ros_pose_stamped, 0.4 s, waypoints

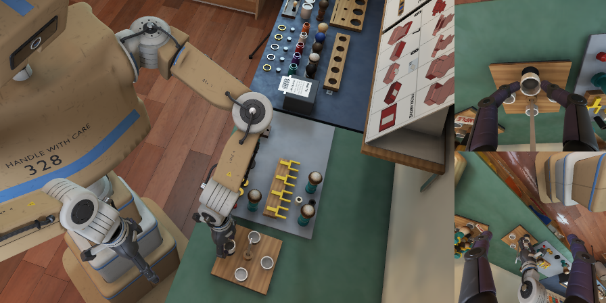R 325 1 273, 6 21 -98, -97 25 0, 126, tips 0 -74 146, 0 74 147. L 395 213 61, 15 8 -98, -47 88 0, 32, tips 0 25 146, 0 -23 146. Base. Camera 661 -63 1151, -39 38 -84, 66 75 2
right_pose: {position: {x: 0.3251, y: 0.0010, z: 0.2727}, orientation: {x: -0.609, y: 0.786, z: 0.067, w: 0.088}}
right_gripper: {position: 0.1261}
right_thumb: {thumb_x: 0.0000, thumb_y: -0.0745, thumb_z: 0.1461}
right_index: {index_x: 0.0000, index_y: 0.0737, index_z: 0.1467}
left_pose: {position: {x: 0.3952, y: 0.2132, z: 0.0607}, orientation: {x: -0.239, y: 0.967, z: 0.021, w: 0.084}}
left_gripper: {position: 0.0320}
left_thumb: {thumb_x: 0.0000, thumb_y: 0.0251, thumb_z: 0.1459}
left_index: {index_x: 0.0000, index_y: -0.0234, index_z: 0.1463}
base: {forward: 0.0000, left: 0.0000, turn_left: 0.000}

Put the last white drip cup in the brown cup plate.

right_pose: {position: {x: 0.3250, y: 0.0017, z: 0.2727}, orientation: {x: -0.609, y: 0.785, z: 0.066, w: 0.088}}
right_thumb: {thumb_x: 0.0000, thumb_y: -0.0744, thumb_z: 0.1461}
right_index: {index_x: 0.0000, index_y: 0.0736, index_z: 0.1468}
left_pose: {position: {x: 0.3941, y: 0.2122, z: 0.0423}, orientation: {x: -0.238, y: 0.967, z: 0.027, w: 0.083}}
left_gripper: {position: 0.0176}
left_thumb: {thumb_x: 0.0000, thumb_y: 0.0165, thumb_z: 0.1436}
left_index: {index_x: 0.0000, index_y: -0.0106, index_z: 0.1424}
base: {forward: 0.0003, left: -0.0001, turn_left: 0.000}
